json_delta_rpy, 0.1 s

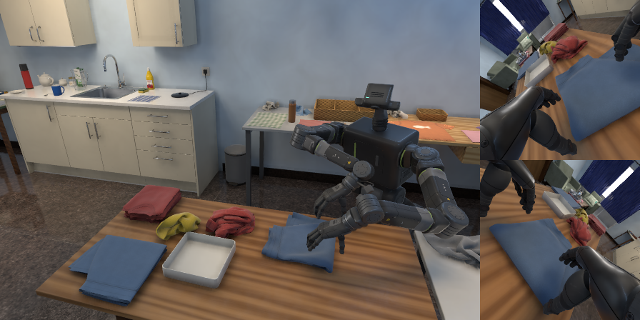R 455 82 94, 5 -3 -100, 84 -54 5, 90, tips 15 -5 124, 21 99 126, 4 99 126, -13 100 122, -28 98 106. L 621 196 94, 3 -4 -100, -58 81 -5, 90, tips 15 6 124, 21 -100 126, 4 -99 126, -13 -99 122, -27 -98 106. Base. Camera 1375 728 843, -53 -73 -42, -80 60 -2

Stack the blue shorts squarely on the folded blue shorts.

{"right": {"position": {"x": -0.6, "y": -0.7, "z": -5.1}}, "left": {"position": {"x": -1.5, "y": -0.4, "z": -5.5}, "thumb": {"thumb_x": -0.1, "thumb_y": -1.2, "thumb_z": 0.0}, "index": {"index_x": 0.1, "index_y": 1.0, "index_z": 0.0}}}
